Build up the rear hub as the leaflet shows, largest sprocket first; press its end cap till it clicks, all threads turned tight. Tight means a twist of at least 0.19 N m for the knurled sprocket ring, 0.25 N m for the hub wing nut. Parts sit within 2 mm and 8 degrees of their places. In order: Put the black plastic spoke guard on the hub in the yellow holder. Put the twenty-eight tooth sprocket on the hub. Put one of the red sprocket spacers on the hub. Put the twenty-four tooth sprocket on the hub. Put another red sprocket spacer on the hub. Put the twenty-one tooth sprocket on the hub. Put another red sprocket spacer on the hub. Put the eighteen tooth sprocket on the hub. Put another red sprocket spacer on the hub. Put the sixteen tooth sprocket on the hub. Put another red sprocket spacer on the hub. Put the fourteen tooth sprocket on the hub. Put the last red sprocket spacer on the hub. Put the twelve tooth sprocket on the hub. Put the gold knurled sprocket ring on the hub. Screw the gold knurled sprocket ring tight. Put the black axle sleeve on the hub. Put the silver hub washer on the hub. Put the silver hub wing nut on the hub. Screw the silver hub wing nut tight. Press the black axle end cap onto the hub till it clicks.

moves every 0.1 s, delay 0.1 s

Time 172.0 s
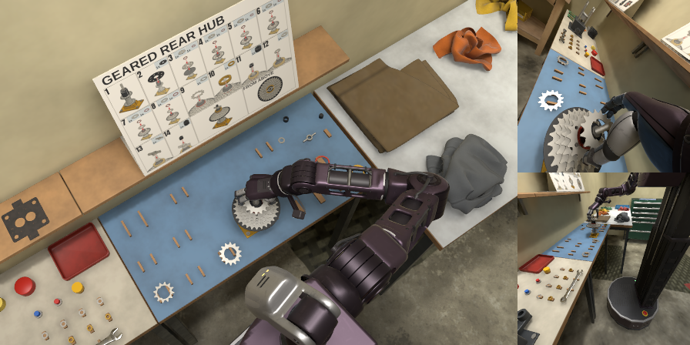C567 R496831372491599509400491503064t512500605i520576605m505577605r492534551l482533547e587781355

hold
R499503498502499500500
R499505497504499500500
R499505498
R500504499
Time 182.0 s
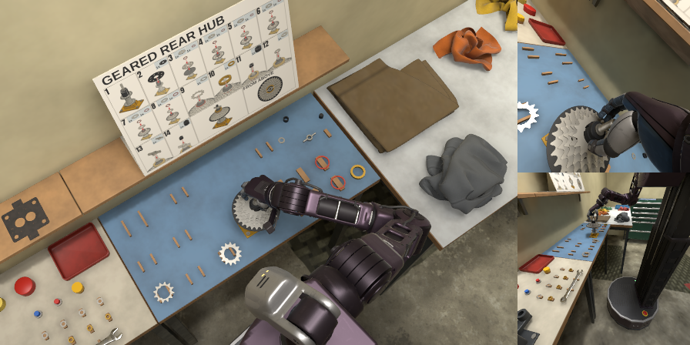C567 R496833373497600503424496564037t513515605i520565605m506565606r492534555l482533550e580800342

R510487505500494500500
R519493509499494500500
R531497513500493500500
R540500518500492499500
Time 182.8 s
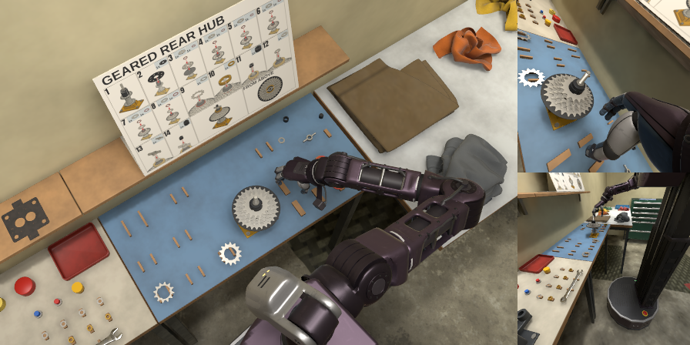C567 R521831384497600501411497545051t513508605i520571605m506571606r492534555l482533550e600770347

R546520522501490499500e507488495
R546523522501490499500e505511487
R544528519500490499500e501526485
R538532516500489499500
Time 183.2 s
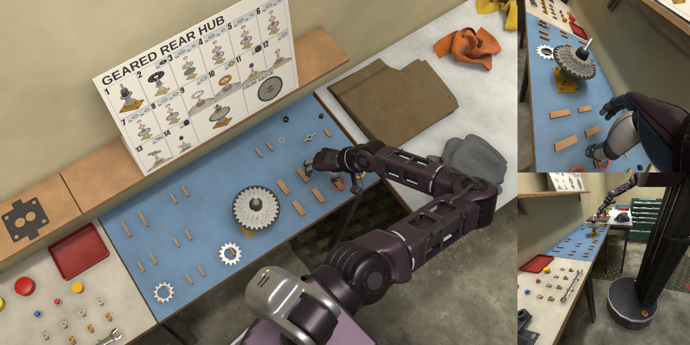C567 R541839394498600501405497532051t513508605i520571605m506571606r492534555l482533550e604763345

R528532513500488500500
R519530509500488500500
R511525504500491499500
R505517501
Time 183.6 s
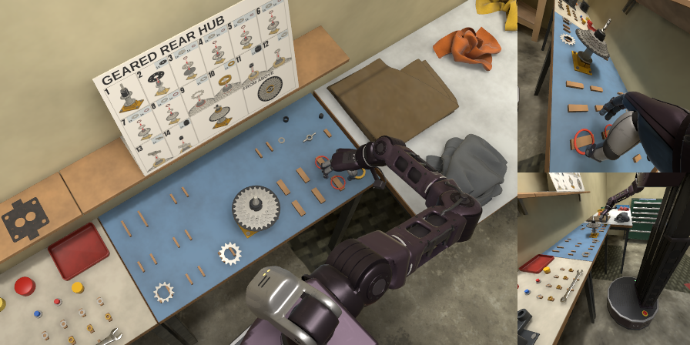C567 R553852398497600500401497517051t513508605i520571605m506571606r492534555l482533550e600777343

R501509500500498499500
hold
hold
hold
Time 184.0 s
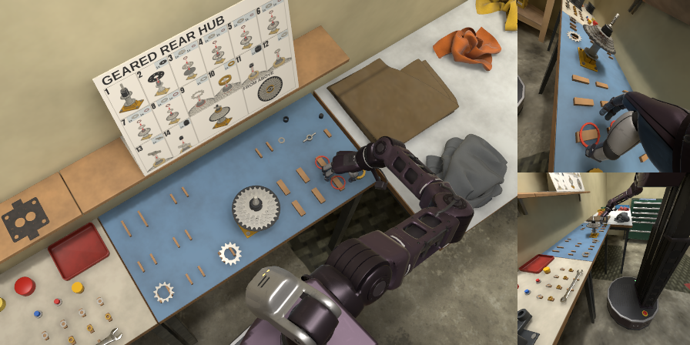C567 R554856399498600500401498514051t513508605i520571605m506571606r492534555l482533550e597781343

hold
hold
R499499500
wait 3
R500505500
R500512500501501500500
R499515500
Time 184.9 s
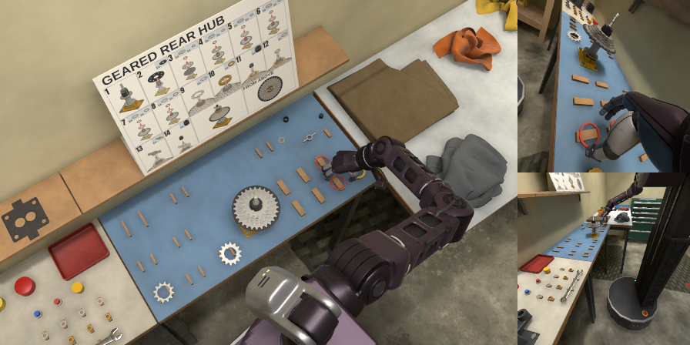C567 R554856399498600500401498514051t513508605i520571605m506571606r492534555l482533550e597781343

R499514499
R499510500
R499506499
hold
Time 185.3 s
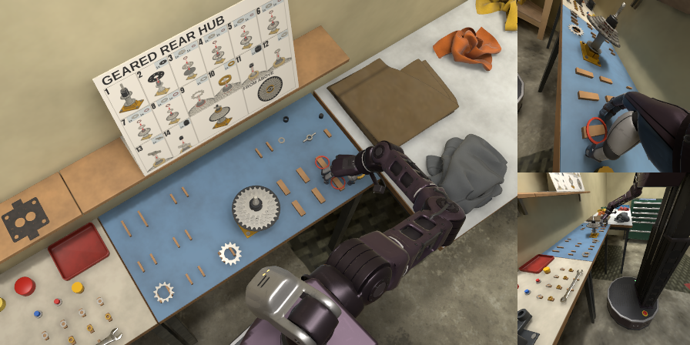C567 R554862399498600501401498515051t513508605i520571605m506571606r492534555l482533550e594786343

hold
Rt500505500i500494500m500494500
Rt500501500i500499500m500499500
Rt500504499i499497500m500497499r500500499l500500499
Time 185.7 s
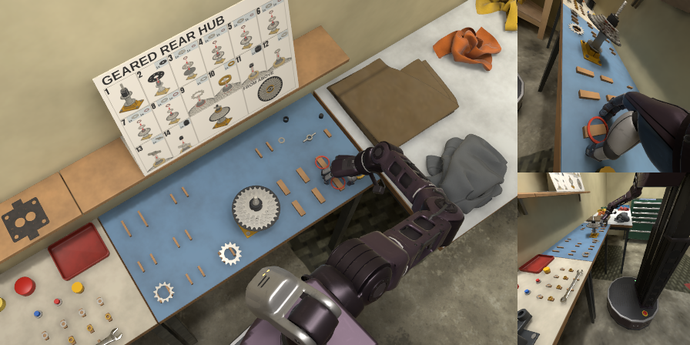C567 R554863399498600501401498515046t513510605i520568605m506569606r492534555l482533550e594786343

Rt500504500i500495500m500494500r499500500l500500501
Ri500495500m500495500l500500501
Rt500504500i500495500m500495500r500500501
Rt500501500i500499500m500499500
Rt500504499i500498499m500498499r500501498l500500498
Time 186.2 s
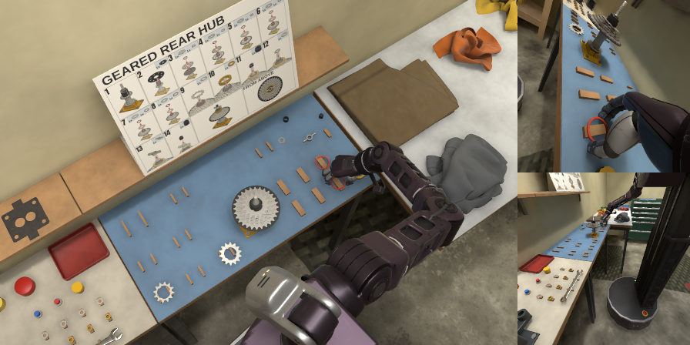C567 R554863399498600501401498515038t513513605i520564605m506564606r491533555l482533550e594786343

Rr500500498
Rt500506499m500497499r500500497
Rt500505500l501500498
Rr500501498
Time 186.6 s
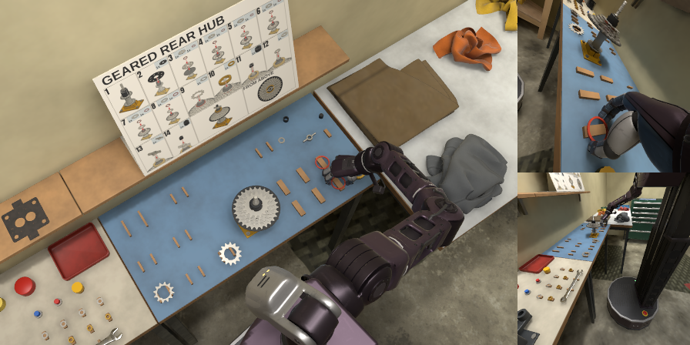C567 R554863399498600501401498515037t513514604i520564605m506563605r492534554l482533549e594786343

Ri499497501
hold
hold
Re496508496
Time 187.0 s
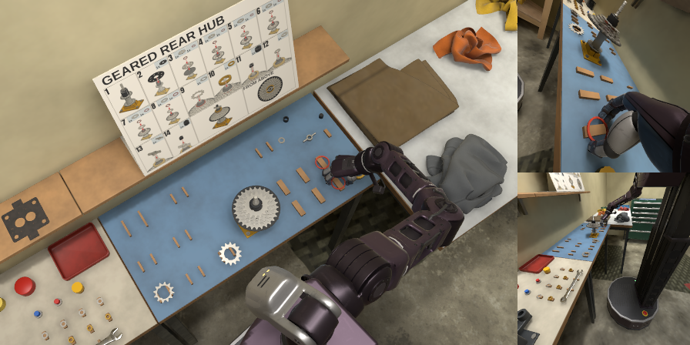C567 R554863399498600501401498515037t513514605i520564606m506563605r492534552l482533547e594786343

R499498500e495511494
R499493499
R496485498500499500500
R488476494500498501500
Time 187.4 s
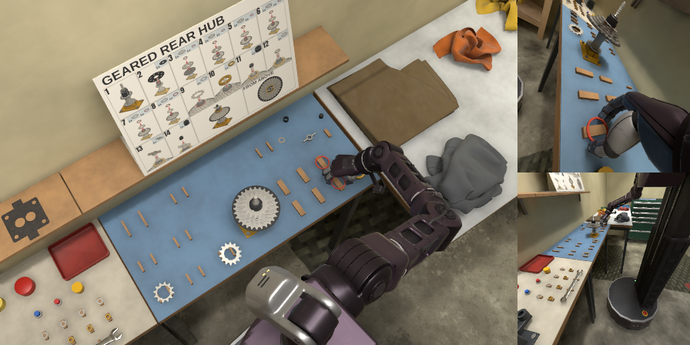C567 R554862399498600501401498515037t513514605i520564606m506563605r492534552l482533547e593788341

R478470490501498502500
R470465486501498502500
R465463483500498502500
R462463482500498502500
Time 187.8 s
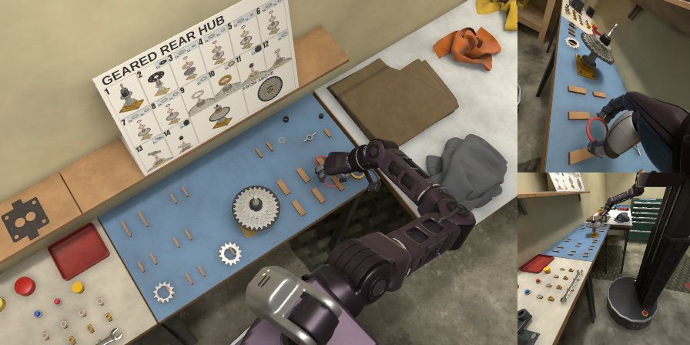C567 R546850396496600502401496512037t513514605i520564606m506563605r492535552l482533547e599782340

R461463482500498502500
R461465482500497502500
R460465482500497502500
R460467481500498502500
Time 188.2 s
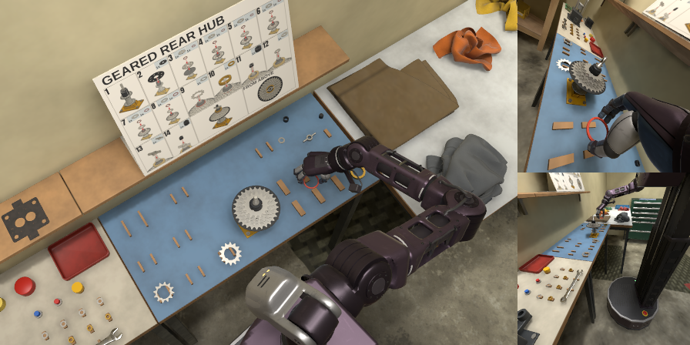C567 R530835388494600502401494509037t513514605i520564606m506563605r492535552l482533547e601774343

R458469480500498502500
R456473479500498502500
R455478479500498503500
R458486481500498503500
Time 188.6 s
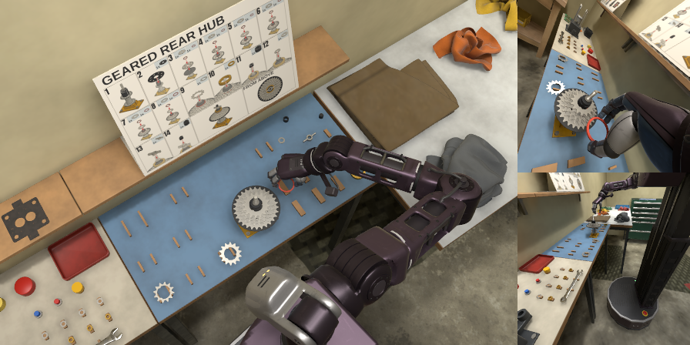C567 R513822380492600503401492506037t513514605i520564606m506563605r492535552l482533547e598770351

R463494483500498502500t501505499i500498499m499499500r500500499l500501499
R473503488500498502500
R483510492500498502500
R492519496500498502500
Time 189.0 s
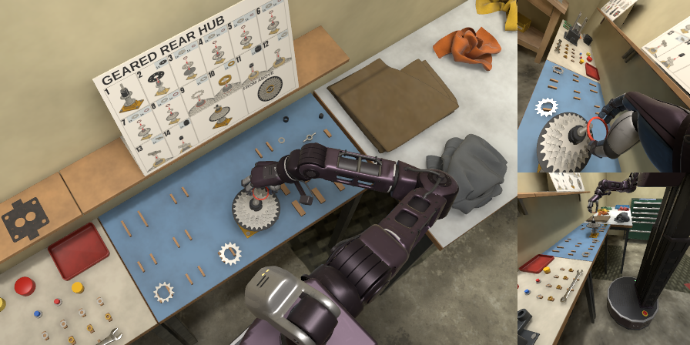C567 R498819374489599503401489503037t513514604i520564605m505564605r492534551l482534546e589778355

R498525498
R500523499501499501500
R499516499
R499509499
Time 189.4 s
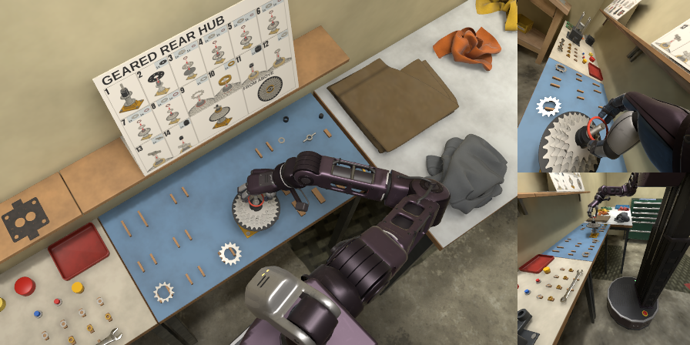C567 R496827373487599503401487501037t513514604i520564605m505564605r492534551l482534546e587784353

hold
hold
hold
R499503499499500500500t499504500i500497500m501498500
R499506499498500500500
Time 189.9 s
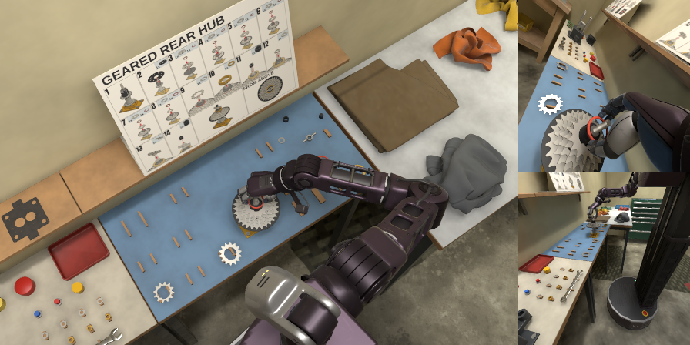C567 R496830373487599503401487501037t513514604i520564605m505564605r492534551l482534546e587785352

R500508500
R500508500
R500507499
R500504499
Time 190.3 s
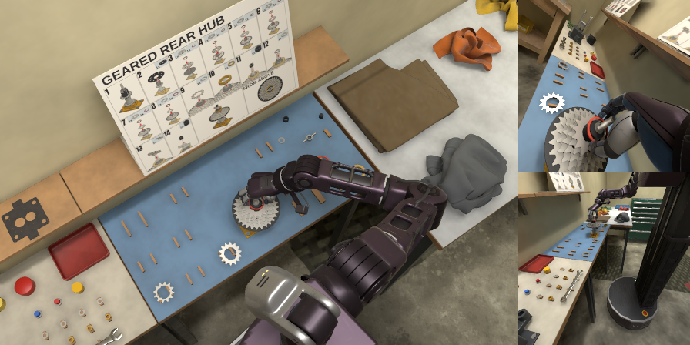C567 R496833373486599501401486501037t512514605i520564605m506564606r492534551l482534546e587786351

R500503499
R499502499
R498501499
R498501499500500499500
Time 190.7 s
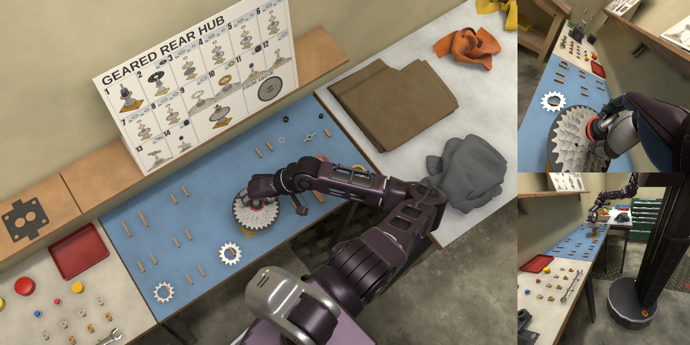C567 R496834373486599501401486501037t512514605i520564606m506564606r492534551l482534546e586787351

R497501499500500498500t501505499
R497500500500500497500
R498501500500500493500
R498502500500500490500t501504500i500498500
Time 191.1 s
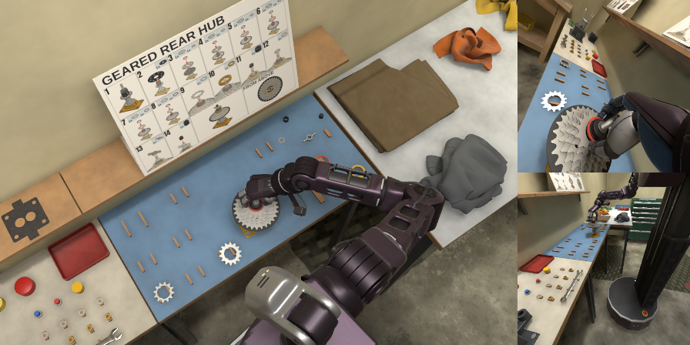C567 R496835373489599501401489501037t513514604i520564606m506563606r492534551l482534546e585787351

R498502499500500493500t500501500i500499500m500499500
Rt500499500i500501500m500501500
Rt499497500i500503500m500504500
Rt500495500i500505500m500506500
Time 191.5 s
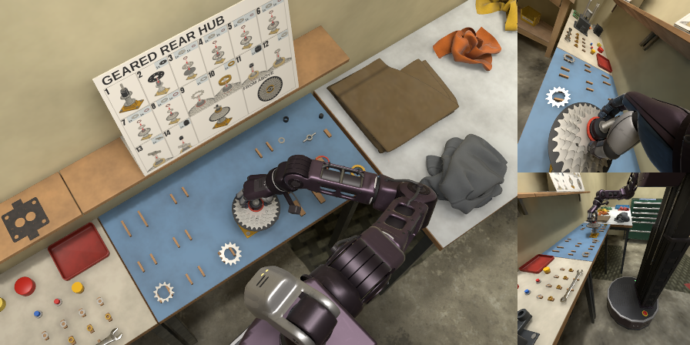C567 R496836373498600501400498501039t513513604i520564606m506564606r492534551l482534546e582788353

Rt500495500i500506500m500506500r500500502l500500501
Rt500497500i500504500r500499502l500499502
Rt500499500r500499504l500499502
Rr500500502l500499502
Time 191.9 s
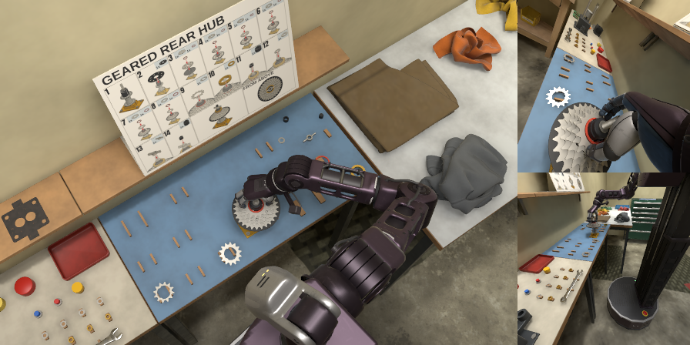C567 R496836373498600501400498501050t513508604i520570606m506570606r492534552l482534547e582788353

Rr500500502
Rl500500501
Rl500500501
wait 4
R499500499
hold
hold
R499489499
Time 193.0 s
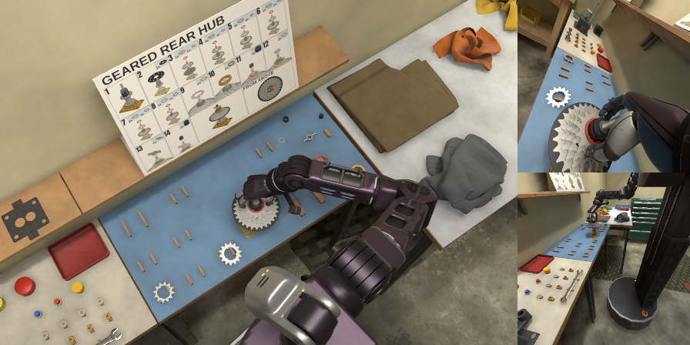C567 R496836373498600501400498501050t513508604i520571606m506571606r492534555l482533550e582788353

R499477499
R499472499
R500472499
R500472499
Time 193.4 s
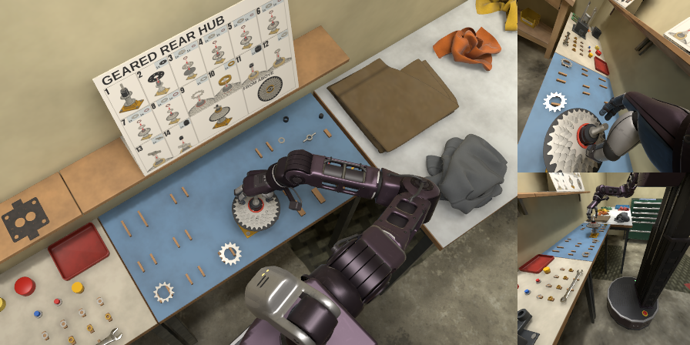C567 R496827373498600501400498501050t513508604i520571606m506571606r492534555l482533550e583785355

R499474499
R499483499
hold
hold
